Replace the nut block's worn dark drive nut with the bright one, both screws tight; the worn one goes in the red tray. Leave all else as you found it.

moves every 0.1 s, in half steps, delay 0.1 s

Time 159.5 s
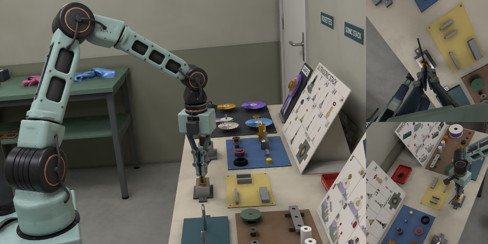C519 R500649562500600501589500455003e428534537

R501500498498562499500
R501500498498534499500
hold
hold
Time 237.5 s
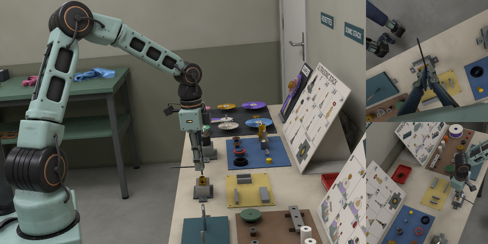C519 R498647568506600500524498597003e426532534

R485502487491478453500
R487506488492482464500
R491508489494488477500
R496506493497494489500
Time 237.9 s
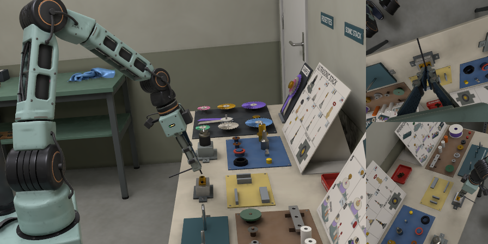C519 R495647566535593499509498600003e412527530

hold
hold
hold
R500508500
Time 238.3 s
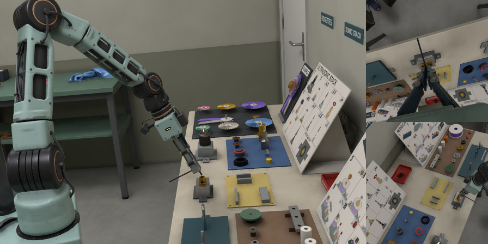C519 R494647565540592499506499600003e409527530

R502516499
R502518499
R504516499498500499500
R504514499
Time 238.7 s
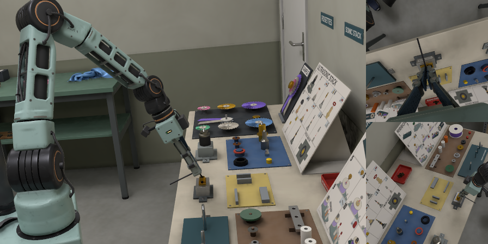C519 R495650564540592498506499600003e410528533

R502512501
hold
hold
R502502501500502500510
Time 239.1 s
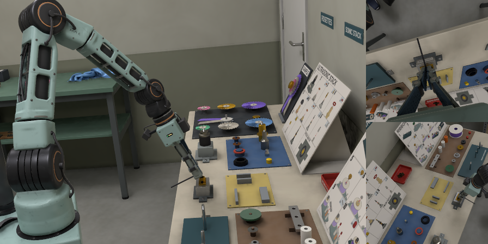C519 R495652565541591498506500600003e411529534

R502502501500502500506
hold
hold
R496502499
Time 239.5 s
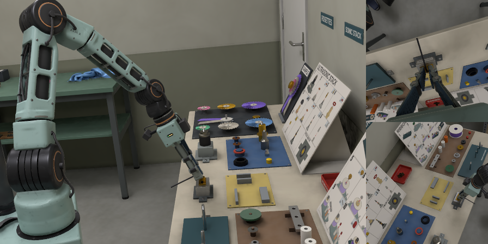C519 R495652565540591497507500600012e411529535

R484508499
R470514501
R463518504
R461520503
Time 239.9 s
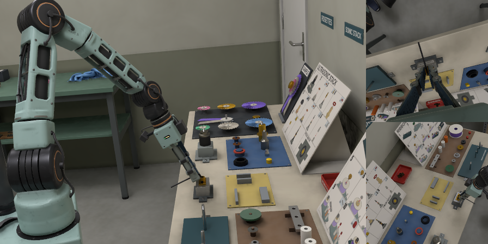C519 R492654565540591498507499600012e409529535

R468516503
R477510501
R487506500
hold
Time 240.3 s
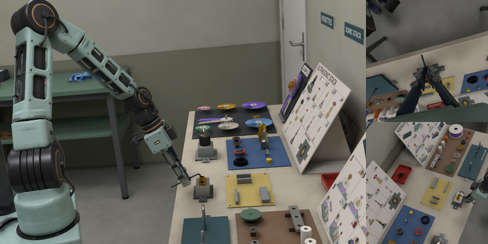C519 R485658565541591497507500600012e405530537

hold
R500500500500500500488
hold
hold
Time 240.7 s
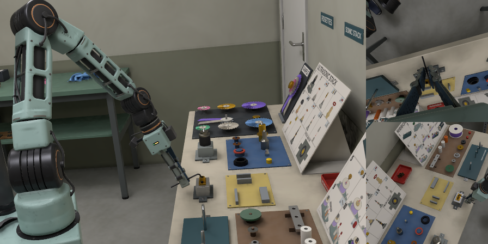C519 R485658565541591498507500600011e405530537

hold
hold
hold
hold
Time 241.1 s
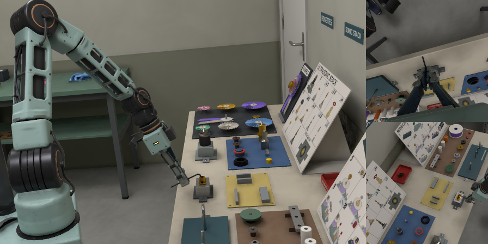C519 R485658565541591497507500600002e405530537

hold
R497484495497490503500
R497470491491478508500e508480461
R499464477483454516500e529472440
R504468466477432522500e548472431
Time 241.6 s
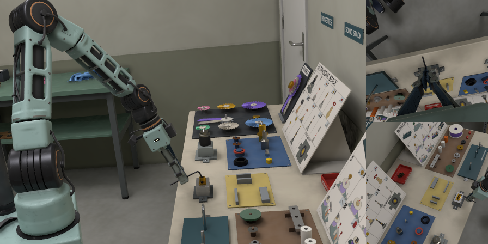C519 R484655564538592498499502600002e406528532

R515472457476420524500e551480436
R522476454478414525500e546490451
R527484458482414524500e542498471
R532490464487416523500
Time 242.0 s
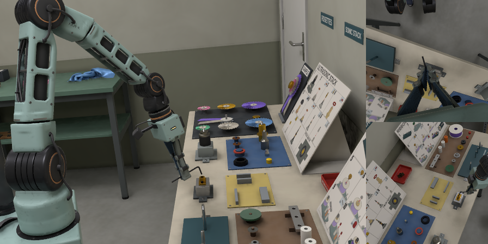C519 R487648555523597499444514582002e416523519

R535496469489416524500
R539504476493418523500
R537512482497428518500
R523516492499456510500
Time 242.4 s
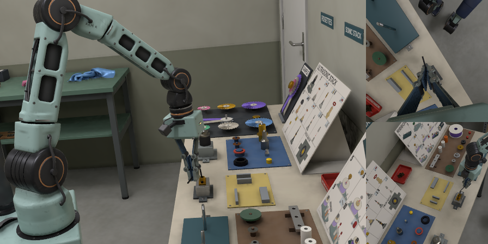C519 R495648548504600500403504526002e430526519

R509516497501480504500
R501512496500492500500
R500508494
R499504496
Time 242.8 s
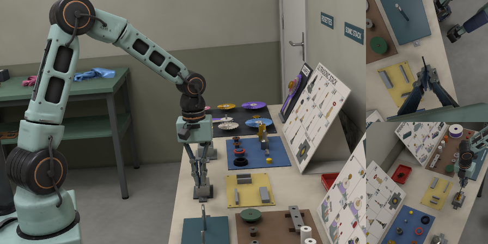C519 R498651547501600500401501511002e433528520

R501504498499498502500
R504504499498490501500
R504504501498492499500
R495504503498512499500
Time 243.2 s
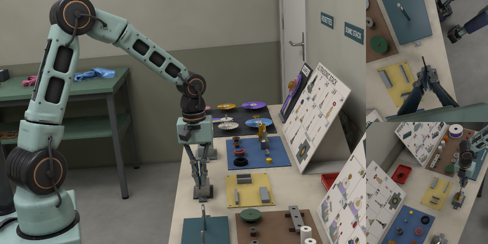C519 R498651547501600501400501508002e433528519

R490504505498518499500
R501504504498498499500
R508504502499484502500
R501502502499502502500
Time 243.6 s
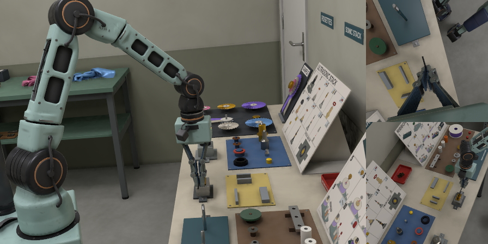C519 R497651548502600500401502511002e433528520

R493500504500516500500
R496500501501506498500
R502500499502494501500
hold
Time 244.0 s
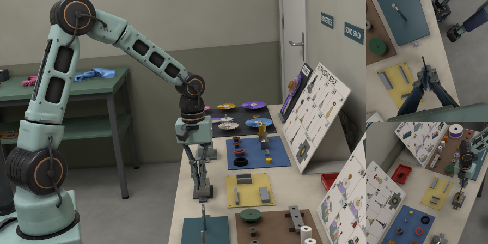C519 R497651548501600500401501513002e433528520

hold
hold
hold
R498502499500502500500
R493502502500516500500
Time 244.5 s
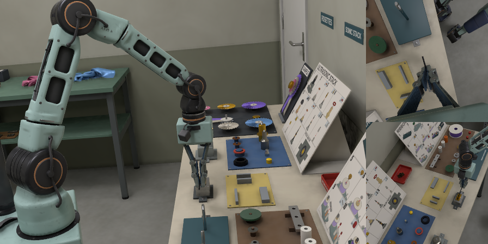C519 R498651548501600500401501511002e433528520

R484500504500532500500
R477500508498550499500
R474500511500566500500e476498516
R472502517500572500500
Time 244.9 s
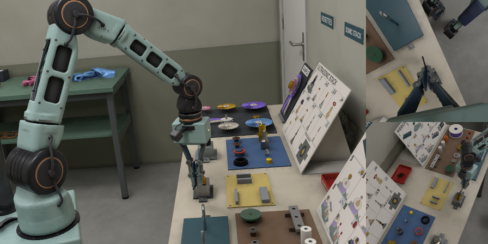C519 R495651548501600500406501533002e431527520

R473502521501574502500
R476502524501574502500
R479502527502572501500
R482502532502576501500
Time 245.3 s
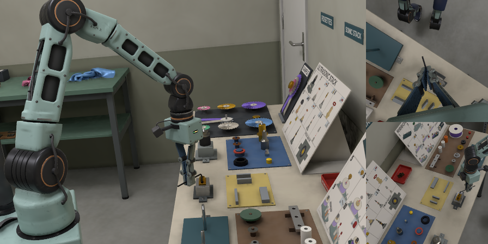C519 R489651552501600499435502576002e426527524

R486502533504572501500
R491502531504562501500
R494502527504548501500
R497502518502528501500
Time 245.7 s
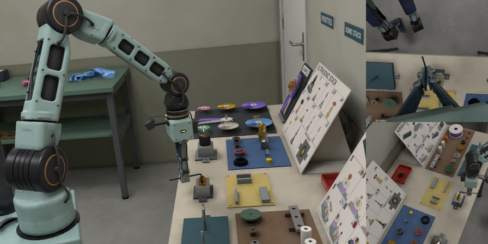C519 R486651558501600499481501598002e423528528

hold
hold
hold
R500502515502518501500
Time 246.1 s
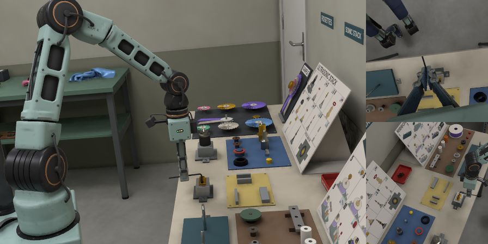C519 R486651560501600499493501600002e423529530

R501502523502536501500
R505502533502554499500
R509502538502570499500e490518539
R517502541502578499500
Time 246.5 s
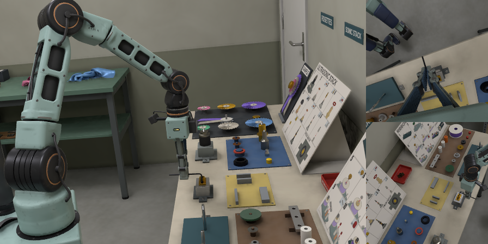C519 R487651564500600499529501596002e422531535

R521502540502578499500
R528502538503578497500
R534502533503578497500
R539502529503580497500
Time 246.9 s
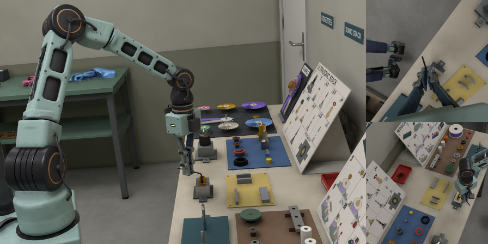C519 R490651570499600499576502565002e422536544

R543502524504578495500
R541502517504566495500
R534502510502548494500
R527502508502530494500
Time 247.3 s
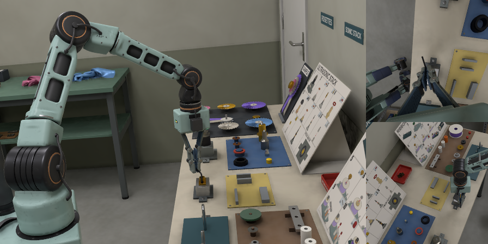C519 R495651573498600500596502528002e423540548

hold
hold
hold
R508502502501494496500e495502503
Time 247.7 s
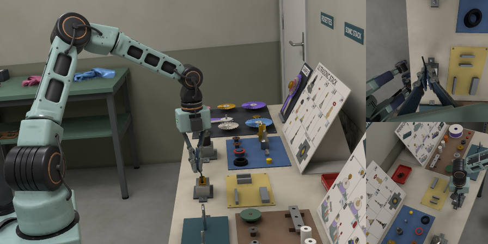C519 R496651573499600500598501521002e423541550

R498502501501484496500
R492502500501476498500
R489500497500474500500
R492498498502482501500
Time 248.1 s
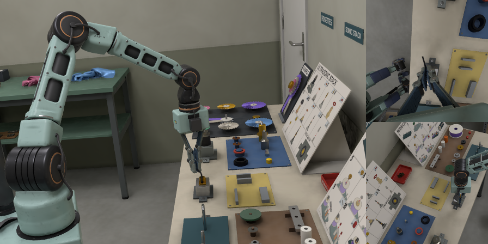C519 R494651573501600500594499535002e421540548

R496496499
R500494500
R498492499499496502500
R490486497499478502500
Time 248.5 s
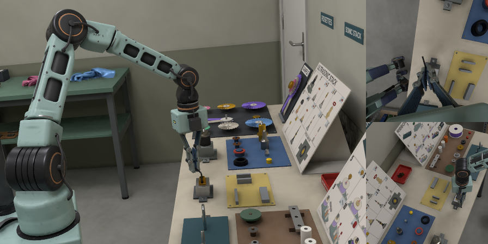C519 R494650573500600501592499539002e421538547

R482482490498452499500
R475482480500426500500
R470486474500406500500
R474490469500396500500
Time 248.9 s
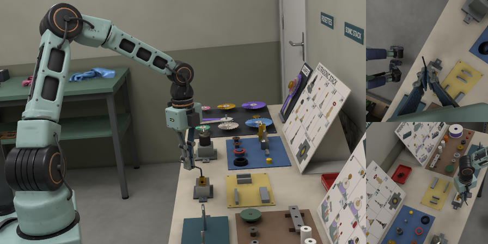C519 R489647569501600501561499579002e420532538

R481494467500392500500
R492498464499394502500e508482461
R499500462498392501500e510486467
R509500465498394501500e515490471
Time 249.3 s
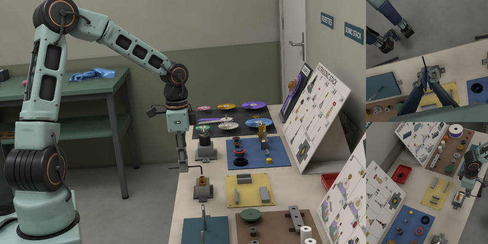C519 R486646561500600500485500599002e421527528

R521500467500394500500e518494474
R528502471500392500500
R534502479500394500500
R540502487500394500500
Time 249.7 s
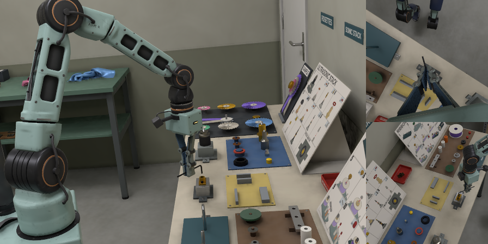C519 R491646555501600500424501565002e425527524

R544506494500396500500
R542510500500402500500
R538512505501416498500
R525514506501444498500
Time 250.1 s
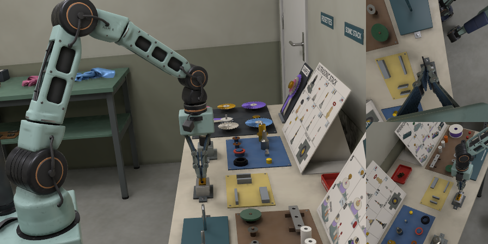C519 R500648555500600500400500496002e433529523

R514514502501470498500
R505514497
R502510494
R501506496500500500500
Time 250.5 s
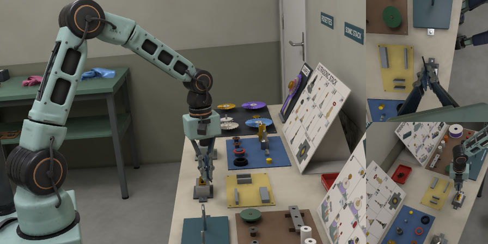C519 R503651555501600500403501475002e437531523

R501506498500498500500
R502504501498492499500
R503504503498490499500
R497504503498506501500e497502511
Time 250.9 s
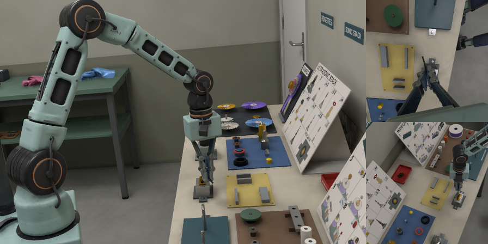C519 R503651554502600501404502472002e438531523

R489504501500520500500e490500512
R497504503498504499500
R505502506498484499500
R503502505499496502500
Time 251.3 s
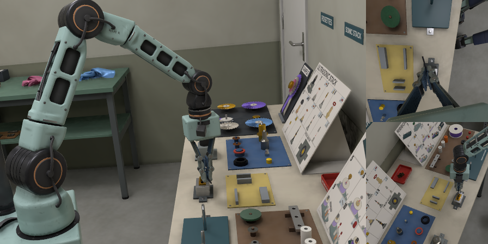C519 R503651555501600500403501475002e437531524

R493500502500514500500
R496500501501510498500
R500500500500498500500
R502500499502494501500
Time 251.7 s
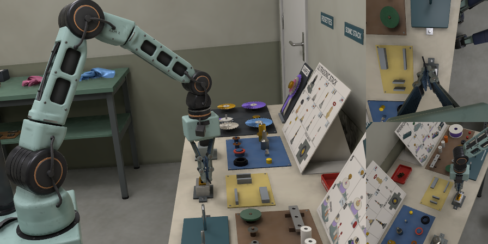C519 R502651555502600500403502477002e437531524

hold
R500500500500500500500
hold
hold
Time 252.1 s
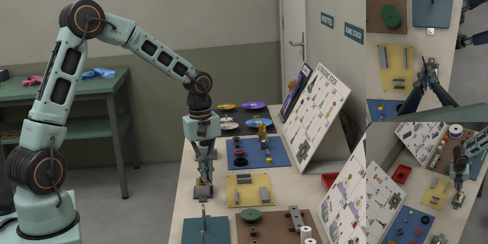C519 R503652555501600500403501476002e437531524

hold
R500500500500502500500
R494502498500514500500
R486502498500532500500
R475500499500550500500
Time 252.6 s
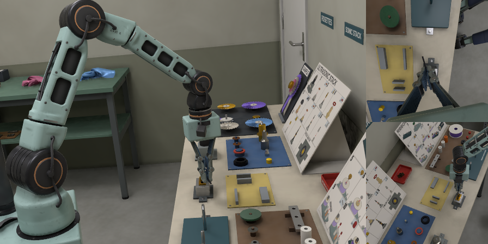C519 R502652555501600500402501480002e437531524

R470500501500566500500
R467500507499574502500
R468500509501574502500
R469500513503574503500
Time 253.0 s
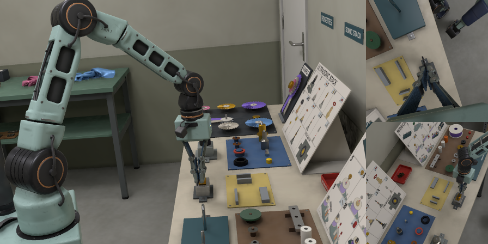C519 R496652555502600499405502531002e430529526

R471502518504574501500
R472502523502576501500e475502520
R475502526502572501500e476504524
R479502527502562501500
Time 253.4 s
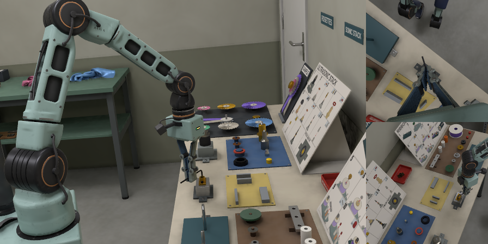C519 R490651559502600499430502571002e426529528

R487502523504546501500
R491502516504528501500
hold
hold
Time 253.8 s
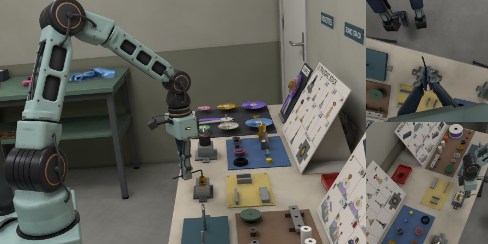C519 R488651562501600499458501591002e424530531

hold
R494502513502518501500
R491502522502536501500
R493502531502552501500
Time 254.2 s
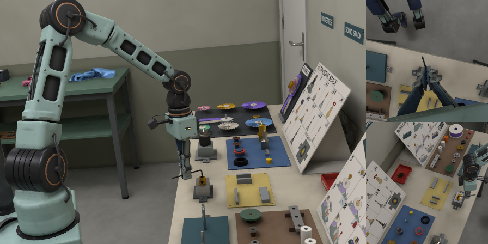C519 R487651563501600500462501593002e424530532

R495502538502566499500
R499502544502574499500
R505502545502576499500
R512502543504576499500e490524541
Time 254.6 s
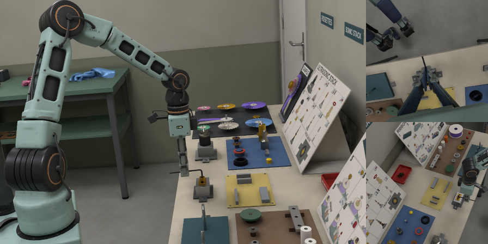C519 R486651569500600499506501600002e421532538

R518502543505576497500e492526541
R523502541503576497500
R528502538503572497500
R529502530504562495500
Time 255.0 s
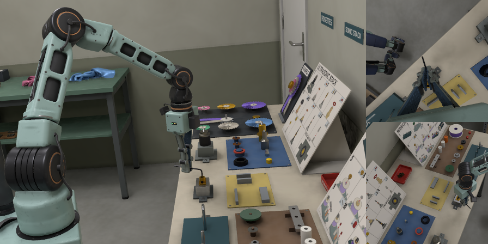C519 R489651575499600498558502582002e420538546

R528502525504548495500
R521502519504530495500
hold
hold
